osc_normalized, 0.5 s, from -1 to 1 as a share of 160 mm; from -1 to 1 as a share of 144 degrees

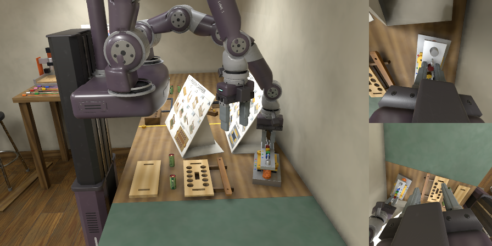R 347 -199 1161, 0 0 -100, -89 -46 0, 55. L 528 58 955, 0 -1 -100, 97 -26 0, 21. Base. Camera 210 -966 1488, -1 92 -39, 100 -1 -3

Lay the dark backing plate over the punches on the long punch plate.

[0.000, 0.000, 0.000, 0.000, 0.000, 0.000, -0.17, -0.084, 0.088, 0.493, 0.000, 0.000, 0.000, 0.56, 0.000, 0.000, 0.000]
